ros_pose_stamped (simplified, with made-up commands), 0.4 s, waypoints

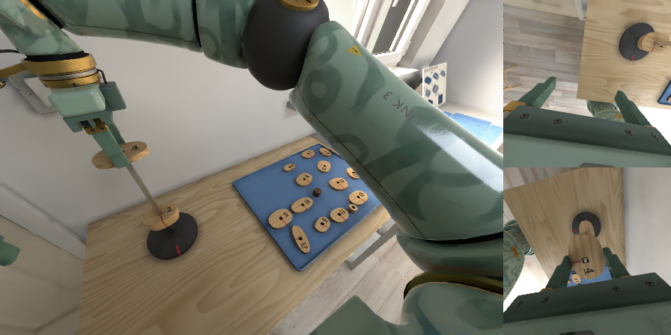R 538 61 331, 0 1 -100, 100 9 0, 58. L 414 256 298, 0 0 -100, 0 -100 0, 110. Base. Head -28 42. Camera 193 -39 520, 66 -35 -67, -47 -88 0
right_pose: {position: {x: 0.5383, y: 0.0610, z: 0.3308}, orientation: {x: -0.675, y: -0.738, z: -0.004, w: 0.001}}
right_gripper: {position: 0.0585}
left_pose: {position: {x: 0.4139, y: 0.2561, z: 0.2979}, orientation: {x: 1.000, y: 0.000, z: 0.000, w: 0.000}}
left_gripper: {position: 0.1100}
base: {forward: 0.0000, left: 0.0000, turn_left: 0.000}
head: {pan: -0.490, tilt: 0.731}

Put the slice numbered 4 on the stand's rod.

right_pose: {position: {x: 0.5400, y: 0.0573, z: 0.2633}, orientation: {x: -0.658, y: -0.717, z: -0.158, w: 0.170}}
right_gripper: {position: 0.0565}
left_pose: {position: {x: 0.4139, y: 0.2558, z: 0.2979}, orientation: {x: 1.000, y: 0.000, z: 0.000, w: 0.000}}
base: {forward: 0.0002, left: 0.0002, turn_left: 0.000}
